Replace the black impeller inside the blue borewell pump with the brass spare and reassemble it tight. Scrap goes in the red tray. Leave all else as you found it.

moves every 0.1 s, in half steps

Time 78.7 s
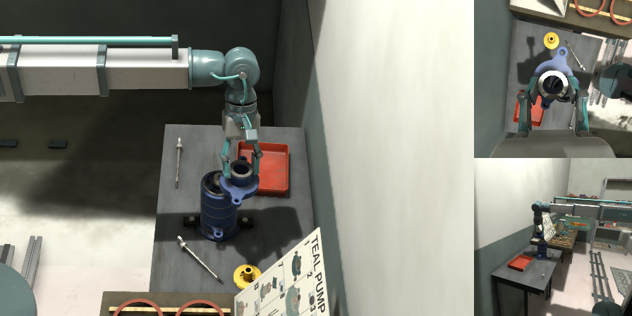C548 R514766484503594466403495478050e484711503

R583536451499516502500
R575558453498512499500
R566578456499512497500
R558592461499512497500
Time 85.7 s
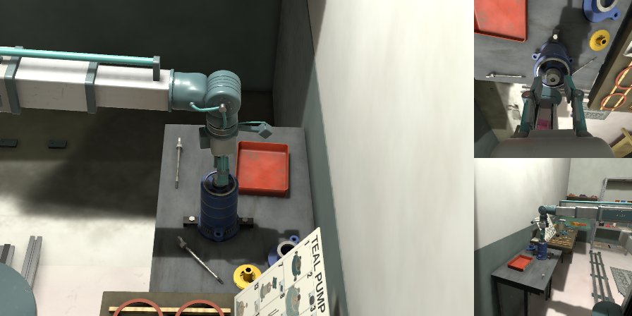C548 R501775492500600500516500401039e476717492

R500530500
R500524500
hold
hold
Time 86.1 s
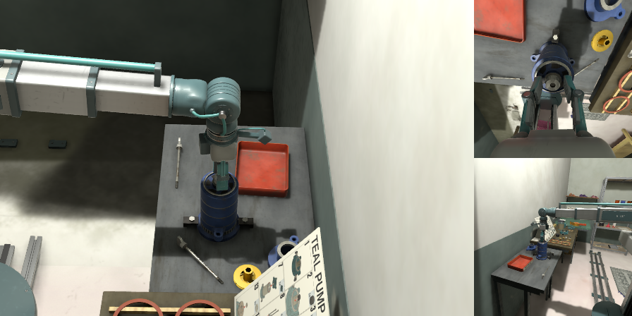C548 R501779492500600500516500401039e476721492

hold
R500500500500500500461
hold
hold
hold
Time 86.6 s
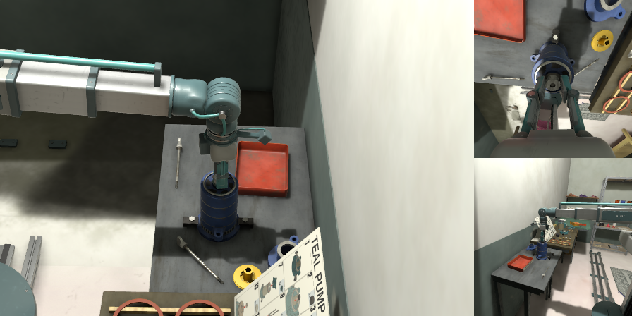C548 R501779492500600500516500401028e476721492

hold
hold
R500500500500486500500
R500500500500458500500
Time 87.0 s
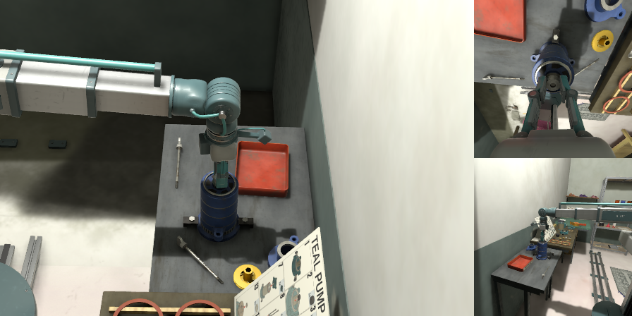C548 R501779492500600500518500402024e476721492

R500500500500426500500
R500500500500398500500
R498500499500382500500
R499500497500376500500
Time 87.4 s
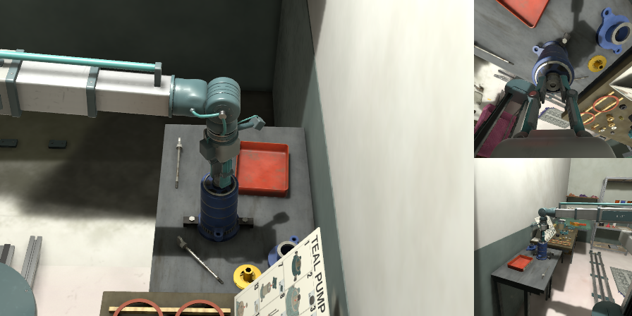C548 R501779492500600500566500425024e476721492

R499500497500374500500
R501500498500372500500
R501500498500372500500
R501500498500372500500
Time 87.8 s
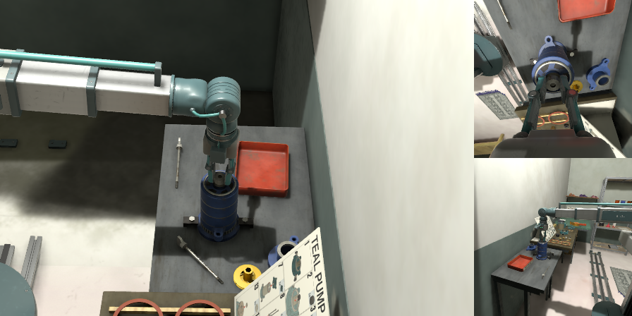C548 R501779492500600500600500493024e476721492

R501500498500372500500
R502500497500372500500
R502500497500374500500
R502500497501374498500
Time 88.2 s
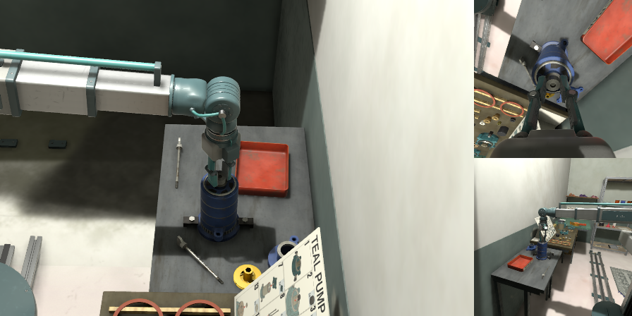C548 R500779492500600500576500565024e476721492

R504500498501372498500
R504500498501372498500
R504500498501372498500
R503500499501372498500
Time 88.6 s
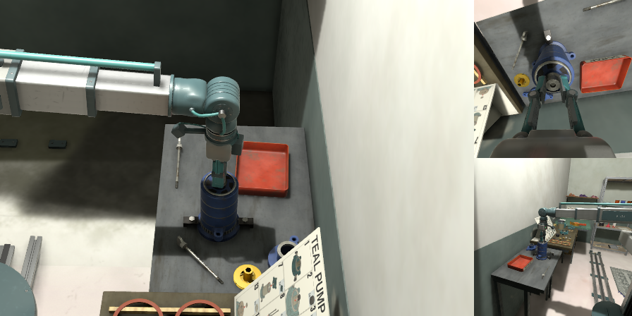C548 R500779492500600500508500600024e476721492

R503500499501372498500
R503500499501372498500
R503500499501374498500
R503500499500374500500
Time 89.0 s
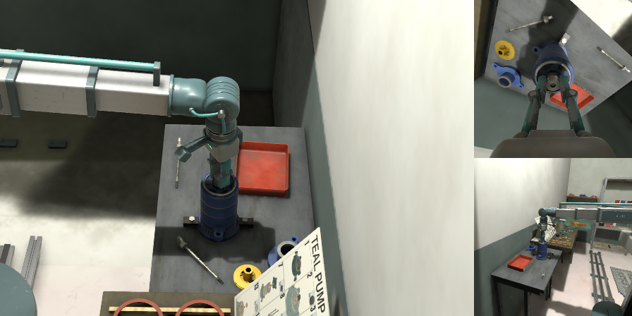C548 R500779492500600500435500576024e476720492

R503500499500372500500
R502500501502372501500
R502500501502372501500
R502500501502372501500
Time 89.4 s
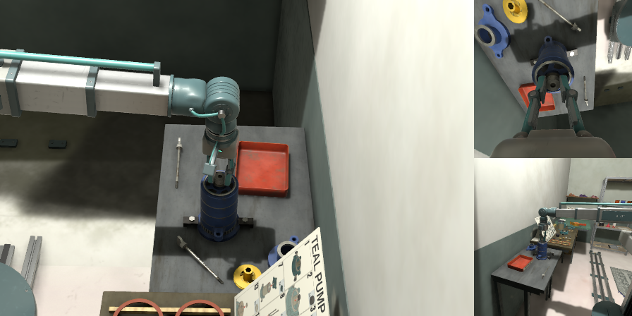C548 R501779492500600500400500509024e476720492

R502500501502372501500
R502500501502372501500
R502500501500374500500
R502500501500374500500
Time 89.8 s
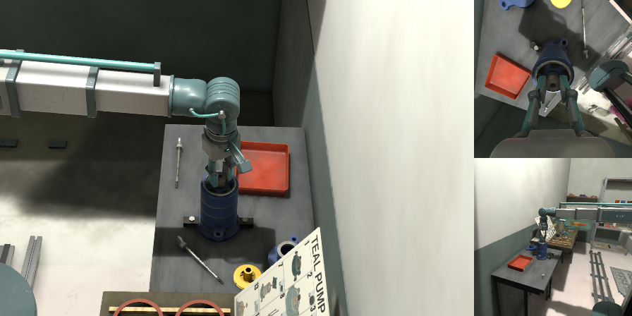C548 R501779492500600500417500444024e476720492

R500500500500380500500
R500500500500394500500
R500500500500422500500
R500500500500458500500
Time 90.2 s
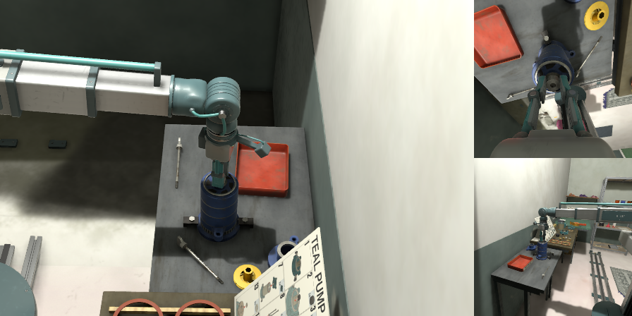C548 R501779492500600500473500404024e476720492

hold
hold
hold
R500500500500500500510
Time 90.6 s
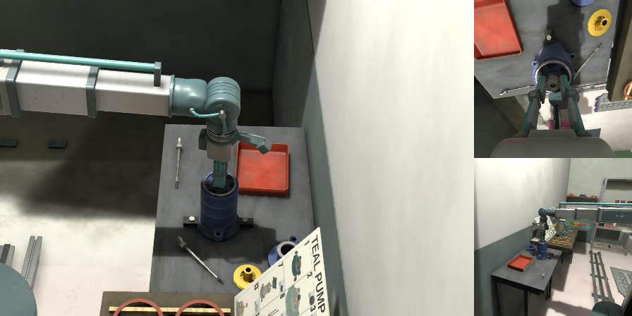C548 R501779492500600500484500401024e476720492

hold
hold
hold
R500500500500504500500
